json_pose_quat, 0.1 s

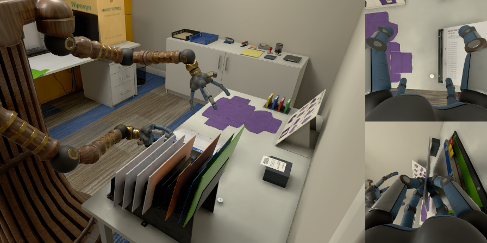R 593 375 102, 98 21 0, -11 53 -84, 3, tips 0 -12 177, 12 1 177, 1 11 177, -10 -1 177. L 721 608 238, 54 0 -84, 44 -86 28, 195, tips 0 110 179, 110 0 179, 0 -110 179, -110 0 179. Base. Camera 988 -654 896, -27 81 -53, 93 35 6
{"right": {"position": [0.593, 0.375, 0.102], "rotation": [0.653, -0.402, 0.581, -0.273], "gripper": 0.003, "thumb": [0.000, -0.012, 0.177], "index": [0.012, 0.001, 0.177], "middle": [0.001, 0.011, 0.177], "ring": [-0.010, -0.001, 0.177]}, "left": {"position": [0.721, 0.608, 0.238], "rotation": [0.075, 0.925, 0.257, 0.270], "gripper": 0.195, "thumb": [0.000, 0.110, 0.179], "index": [0.110, 0.000, 0.179], "middle": [0.000, -0.110, 0.179], "ring": [-0.110, 0.000, 0.179]}, "base": [0.000, 0.000, 0.000]}

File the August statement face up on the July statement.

{"right": {"position": [0.593, 0.377, 0.096], "rotation": [0.648, -0.410, 0.576, -0.282], "gripper": 0.000, "thumb": [0.002, 0.010, 0.161], "index": [-0.019, -0.012, 0.152], "middle": [-0.010, -0.017, 0.156], "ring": [0.019, 0.009, 0.155]}, "left": {"position": [0.720, 0.608, 0.238]}}
